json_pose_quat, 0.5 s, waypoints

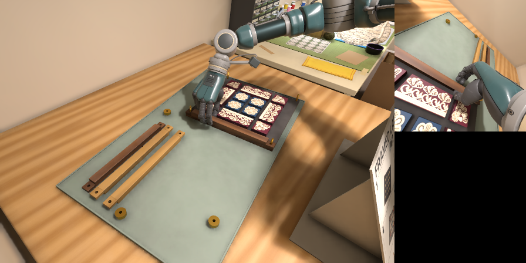R 557 -205 38, -5 1 -100, 21 98 0, 25, tips 15 27 124, 24 67 126, 7 67 125, -10 43 56, -22 41 51. Base. Camera 407 396 522, 23 -71 -66, -94 -34 3
{"arm": {"position": [0.557, -0.205, 0.038], "rotation": [0.027, -0.104, -0.994, -0.003], "gripper": 0.025, "thumb": [0.015, 0.027, 0.124], "index": [0.024, 0.067, 0.126], "middle": [0.007, 0.067, 0.125], "ring": [-0.010, 0.043, 0.056], "little": [-0.022, 0.041, 0.051]}, "base": [0.000, 0.000, 0.000]}

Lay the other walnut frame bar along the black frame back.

{"arm": {"position": [0.587, -0.169, 0.075], "rotation": [0.024, -0.234, -0.972, -0.008], "ring": [-0.010, 0.042, 0.060], "little": [-0.021, 0.040, 0.054]}}
